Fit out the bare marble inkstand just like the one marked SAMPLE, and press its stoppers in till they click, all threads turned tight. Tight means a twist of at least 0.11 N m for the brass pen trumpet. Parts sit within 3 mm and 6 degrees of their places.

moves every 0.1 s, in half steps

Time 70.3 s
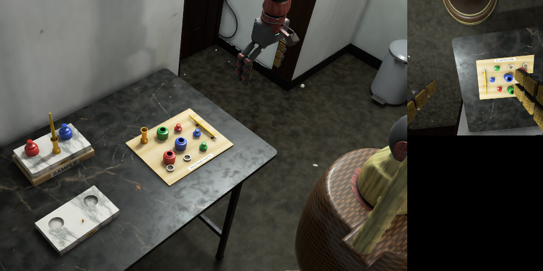C545 R561704515501600500423500436132e619573453

R504496500
B501505500
B504518500
B508532500
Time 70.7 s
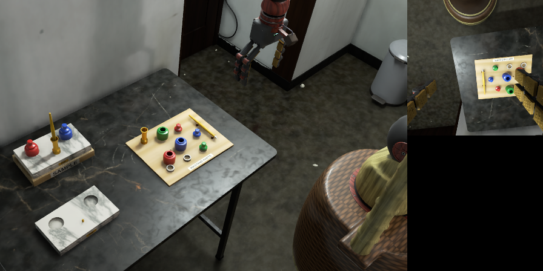C545 R558704513500600499423500436132e617573451

B511541499
R490500492 B511541499
R500498498 B508533500
B504517500
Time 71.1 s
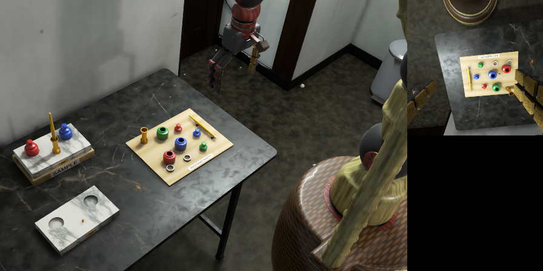C545 R540705505502600500423501436132e601573444

hold
hold
hold
hold
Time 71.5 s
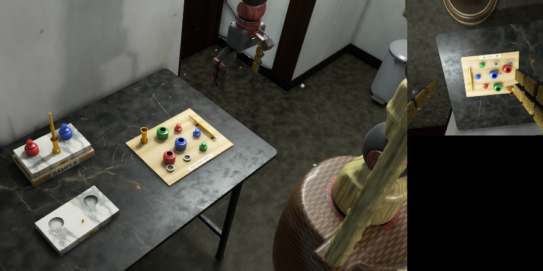C545 R543704506500600500423500436132e601572444

hold
hold
hold
hold
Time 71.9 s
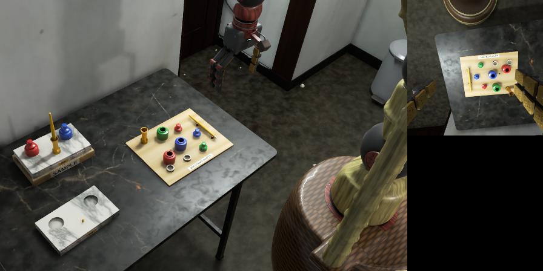C545 R542704505501600500423501436132e600573444

hold
R490498502500510500460
R476498504500522500460
R462496508500536500460
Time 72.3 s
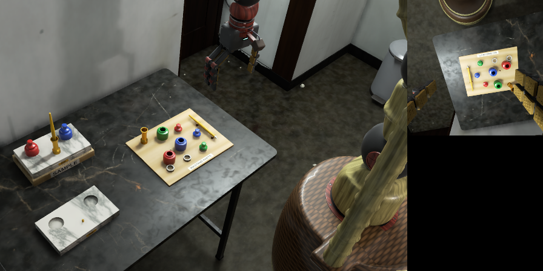C545 R538704506501600500416501445131e599573445

R454496510500546502500
R450498510500548502460
R452498510500548502460
R452496510500548502460
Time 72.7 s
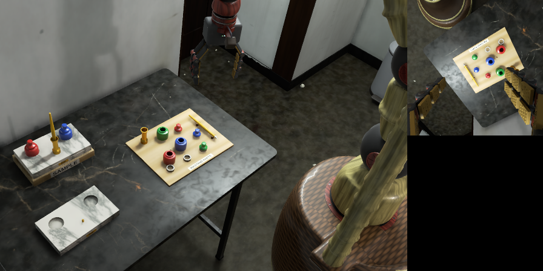C545 R527704509501600500402501479101e592576449

R450496508500548502460
R450500510500550502460
R452508510500550502466
R460536508500548502500
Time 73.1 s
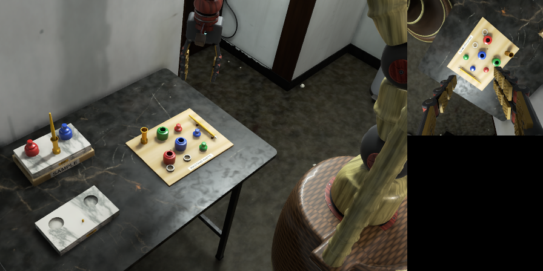C545 R516706511501600500401501516065e585579453

R470568506500544502500
R480592504500528500500
R488602504502510502500
R494608502502502502500
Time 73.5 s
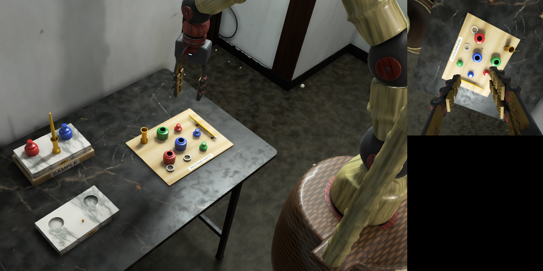C545 R511727512501600500406501533054e575587460

R498608500
R498608500
R500606500
R502606500
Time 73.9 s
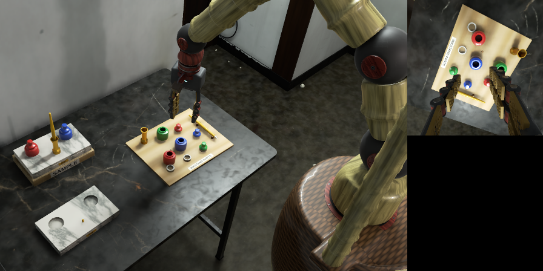C545 R510750512501600500406501534054e565599468

R504602500
R504578500
R504550500
R502522500
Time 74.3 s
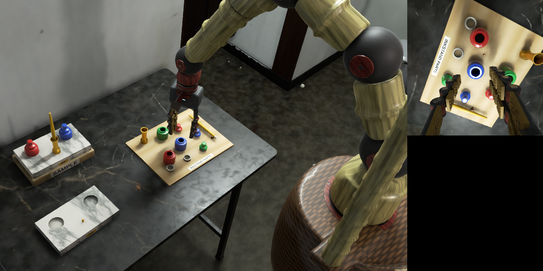C545 R510766512501600500406501533054e558610473

hold
hold
R504496500
hold
hold
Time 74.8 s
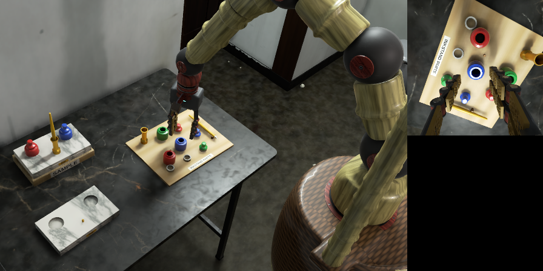C545 R510766512500600500406500533054e558611473

R504496500
R504494500
hold
hold
hold
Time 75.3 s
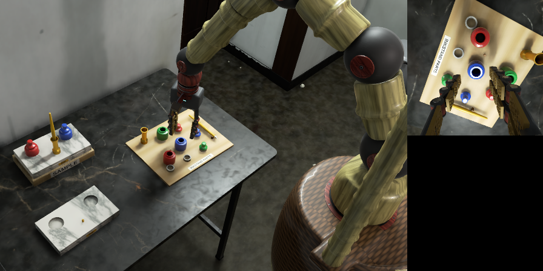C545 R510766512500600500406500533054e558610473

R502510498
R500522498
R500532498
R500534498
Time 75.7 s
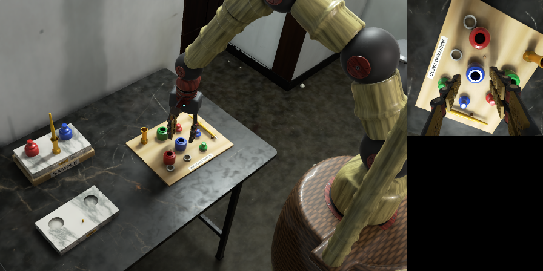C545 R510772512500600500406500533054e556614474

R502532498
R502522500500500502479
R502512500
R504504500500500500500
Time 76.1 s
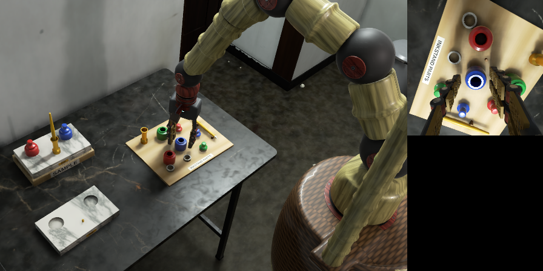C545 R510777512500600500406500533053e554618476

hold
hold
hold
hold
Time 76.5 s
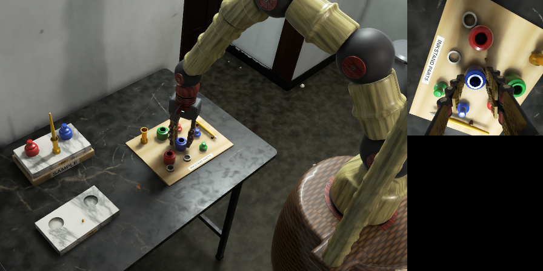C545 R510777512500600500406500533039e554618476

hold
hold
R502478498500500500492
R498458494
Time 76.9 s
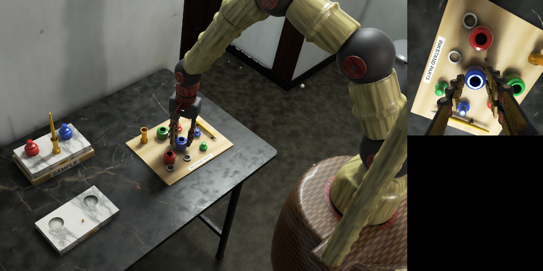C545 R509774512500600500406500533039e554617476

R482436480
R466426462500498500500
R446438444500484500500
R435464429500470500500
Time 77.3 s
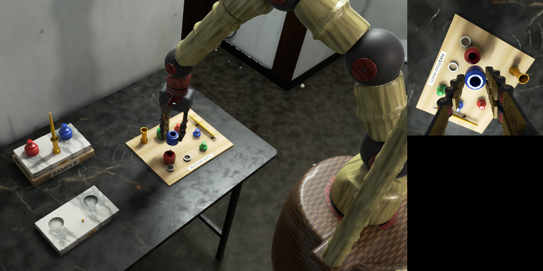C545 R500762502500600501403500526039e555609467

R427484425500468500500
R425492423498472500500
R427496423498474502500
R429496423498476502500
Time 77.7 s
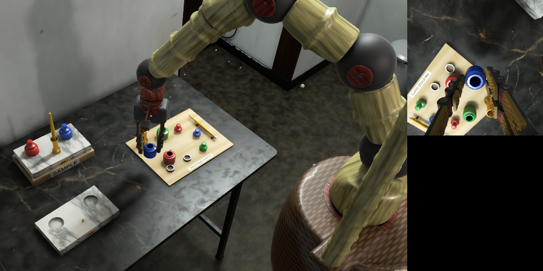C545 R484761486501600501400501505039e547610458

R429494423498476502500
R427496421500476502500
R427496421500476502500
R427498421498474500500
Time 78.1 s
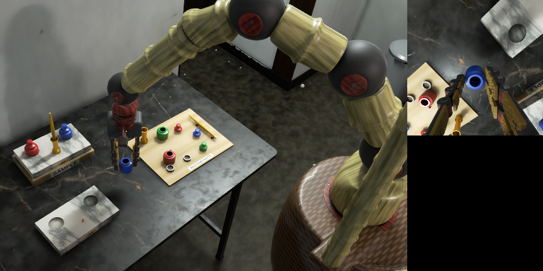C545 R467761469501600501401501486039e539615448

R427498423498472502500
R429500425500472502500
R433510427500476502500
R437520433498480502500
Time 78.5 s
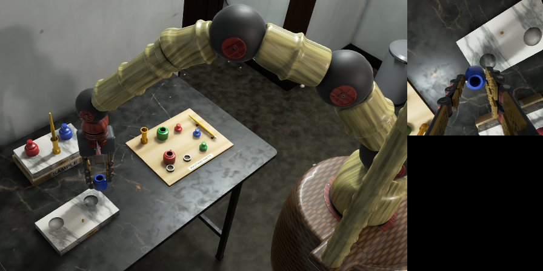C545 R451763453501600501405501467039e530622439

R458528454498488502500
R480528478
R496516494
hold
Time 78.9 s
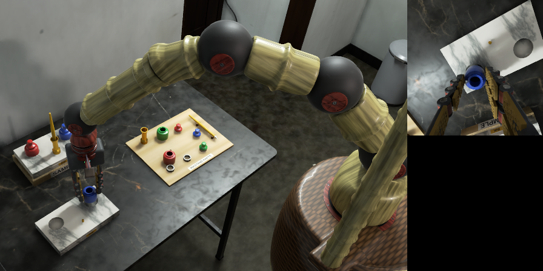C545 R446769448500600500407500464039e526629436

hold
hold
R504508502
R504520504
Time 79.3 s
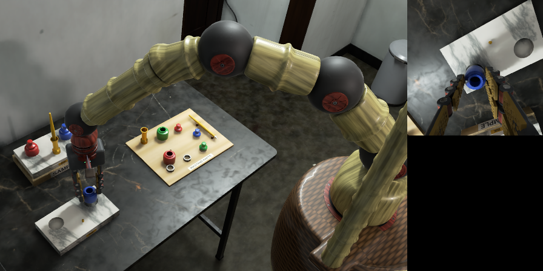C545 R447770449500600500407500464039e526630436

R504524502
R502518500
R502514500
R502510500
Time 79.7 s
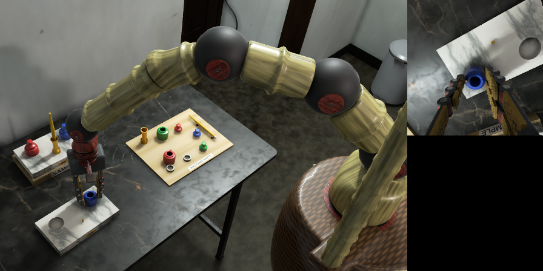C545 R446775449500600500407500464039e524633437

R502504500
hold
hold
R504498500500500500511
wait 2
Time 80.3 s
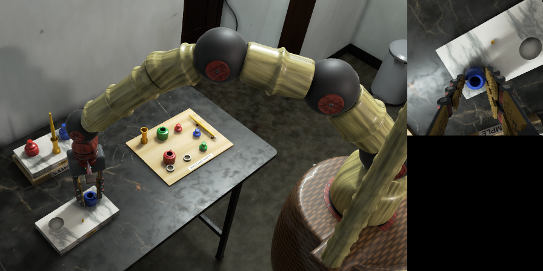C545 R446775449500600500407500464039e524634437

hold
hold
hold
hold
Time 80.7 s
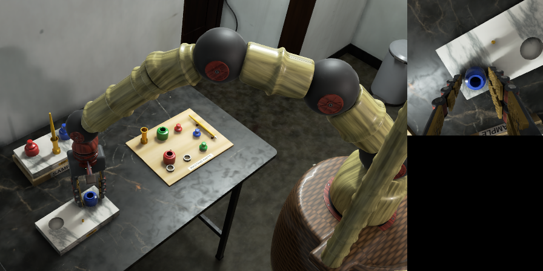C545 R447776449500600500407500464050e524634437

hold
R502486500
R502468500
R504438502
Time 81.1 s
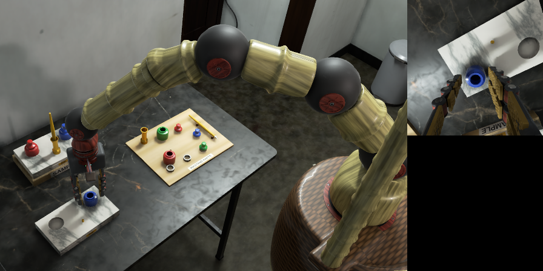C545 R447772449500600500407500464050e525632437

R510408506
R524394516500500500504
R540398530
R558422548
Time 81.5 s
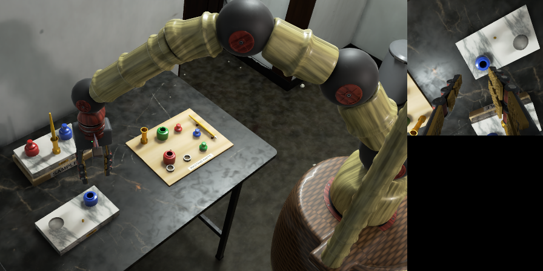C545 R452751454499600500407499464050e533617437

R571452563500502498500
R583478571500504498500
R587492573500504498500
R587496575
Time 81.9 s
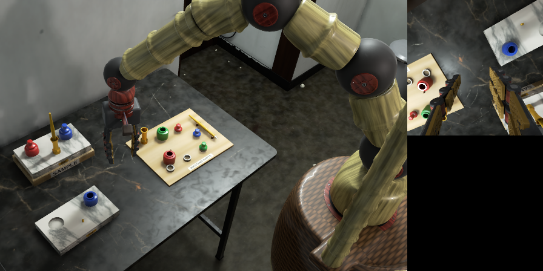C545 R470747469500600500406500466054e544607444

R587496575500502498500
R587496573502504498500
R587498573
R585510571502502500500
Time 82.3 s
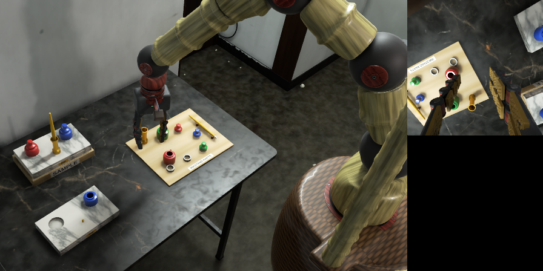C545 R488747485500600500405500468054e553601452

R579528569500504500500
R568556557
R546580540
R528584522
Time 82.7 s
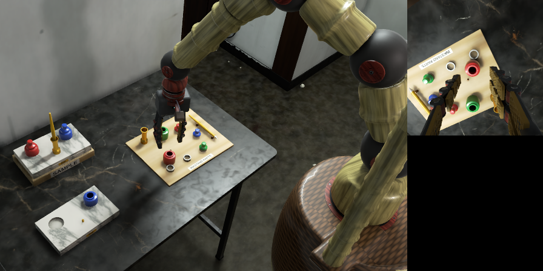C545 R500761495500600499405500470054e555606462

R512566508
R504536500
R504512498502500500500
hold
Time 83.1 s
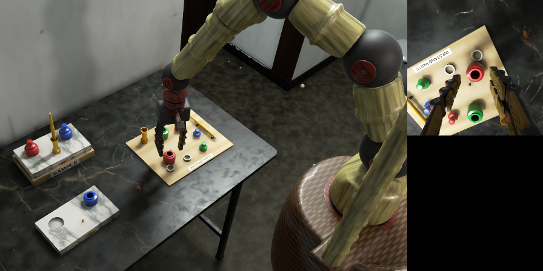C545 R501768496500600500405500470054e552612465

hold
hold
R502508500
R502516498
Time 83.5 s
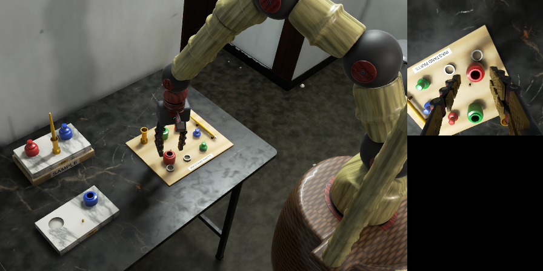C545 R501770496500600500405500470054e552612465

R502524498
R502526500
R504524500
R502518500500500502479
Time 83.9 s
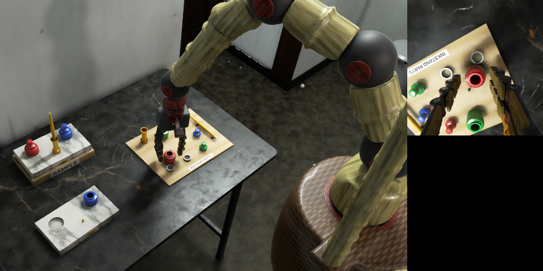C545 R501775496500600500405500470054e549616466

R504510498
R504504500
R502498500
hold
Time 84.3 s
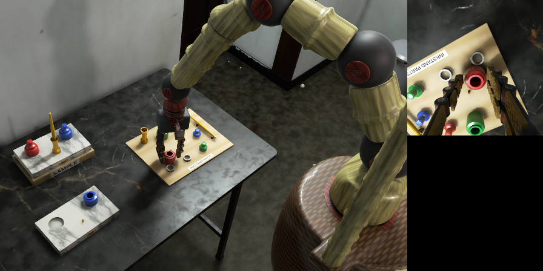C545 R501777496500600500405500470041e549618467

hold
hold
hold
hold
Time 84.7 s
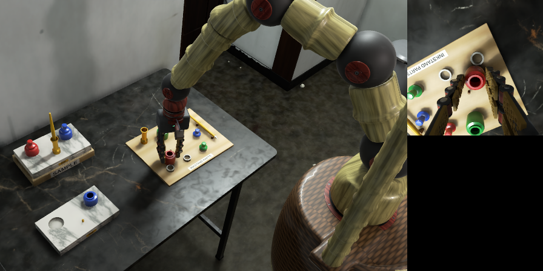C545 R501777496500600500405500470039e549618467

R502478500500500500492
R498460496
R480440480
R462434460500498500500
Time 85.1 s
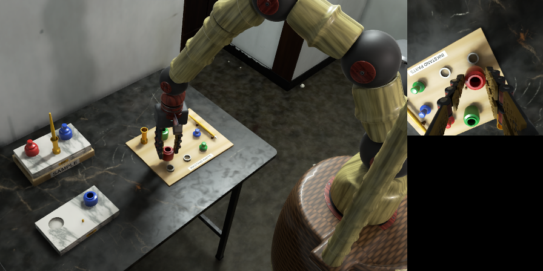C545 R498768493500600500405500469039e551613464

R440446444500490500500
R431468433500480500500
R427486429500478500500
R425492429498482500500
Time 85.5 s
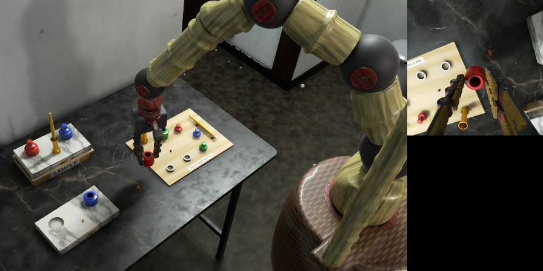C545 R482763479501600501410501457039e546611454

R425496427498484500500
R427496427498484502500
R427496427500484502500
R427494429500484502500
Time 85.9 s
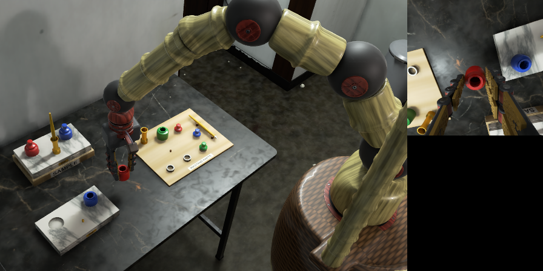C545 R466763463501600501415501447039e538616445

R427496429498484502500
R425494429498484502500
R427496427500484502500
R425496427500484502500
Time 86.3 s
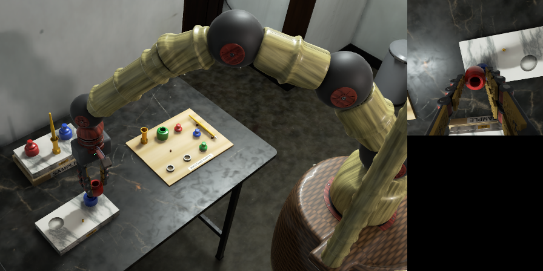C545 R449763448501600501423501437039e530623436

R427498427498484502500
R427498429498482502500
R429502431500482502500
R435508435500484502500
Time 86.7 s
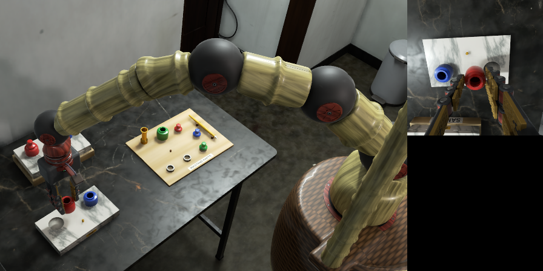C545 R432764433501600501431501427039e522635428

R454516454
R474520474
R492512492
hold
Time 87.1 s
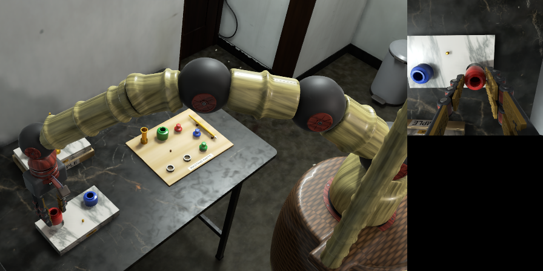C545 R426768428500600500433501426039e518643425

hold
hold
R502510500500498502500
R502524500
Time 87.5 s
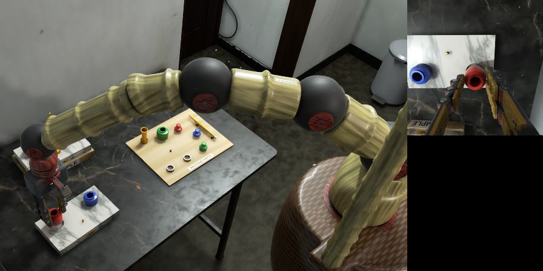C545 R427770428500600500434500425039e518644425

R504526502500500502500
R504518502
R504514500
R504512500
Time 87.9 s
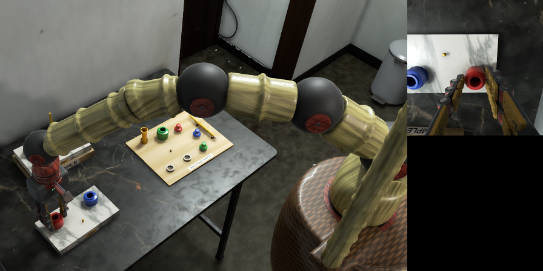C545 R427775428499600500433500425039e517647425

R504506500
hold
R504498500
hold
R504498500500500500511
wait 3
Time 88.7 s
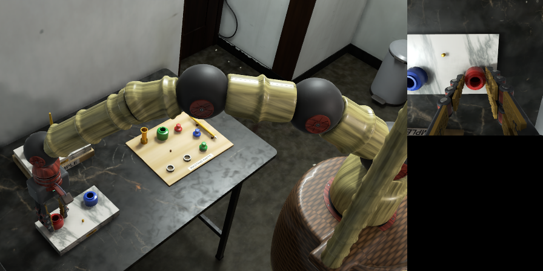C545 R426776428499600500433500425039e516648425

hold
hold
hold
hold
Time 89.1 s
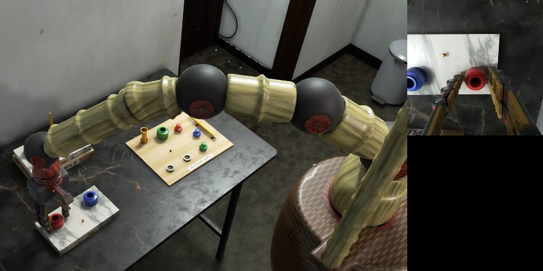C545 R427776428499600500433500425050e516648425

R502492500
R502478500
R504456500
R508426504
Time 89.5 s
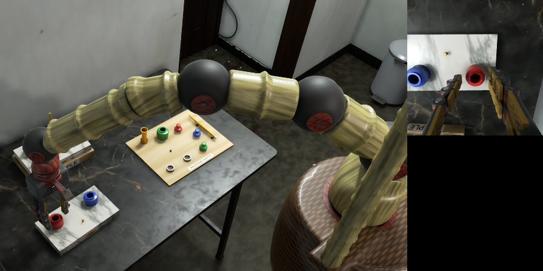C545 R427770428499600500433499425050e517645425

R516404510
R528398526
R544410542500504498481
R558434558500516498500
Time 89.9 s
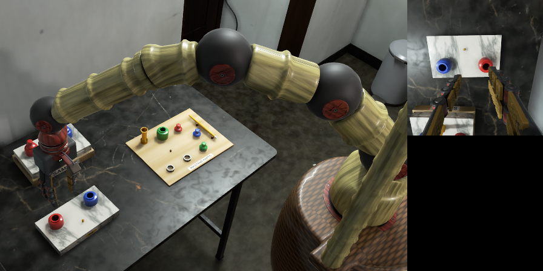C545 R433751435499600500432499427050e524628427

R567458569500530498500
R575478575500532498500
R577490577500528498500
R579496577500524498500
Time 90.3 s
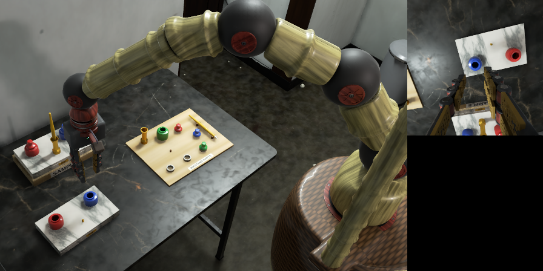C545 R449747451499600500417499444031e534616435

R579496579500524498500
R577496579502524498500
R577496579502524500500
R577498577500524498500
